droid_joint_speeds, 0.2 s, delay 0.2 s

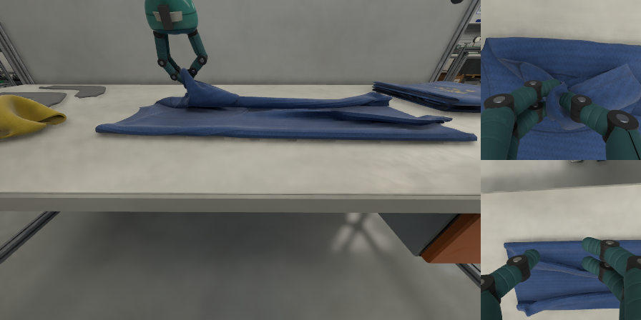R joints 101 85 -46 124 110 -104 -22, 399 -246 991, 0 0 -100, 1 100 0, 45, tips 0 -32 146, 12 30 147, -12 31 147. L joints 105 54 -67 93 -109 83 -27, 628 122 886, 37 -1 -93, -1 -100 0, 0, tips 0 5 141, 12 -8 144, -12 -7 144. Torso joints 387. Base. Head 0 32. Camera 185 0 933, 85 0 -53, 0 -100 0

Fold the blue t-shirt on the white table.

[0.00, 0.00, 0.00, 0.00, 0.00, 0.00, 0.00, 0.64, 0.000, 0.000, 0.000, 0.000, 0.000, 0.000, 0.000, 0.000, 0.000, -0.12, 0.19, -0.06, 0.69, -0.63, -0.04, 0.52, 1.00, 0.000, 0.000, 0.000, 0.000, 0.000, 0.000, 0.000, 0.000, 0.000, 0.000, 0.000, 0.000, 0.00, 0.00, 0.00]
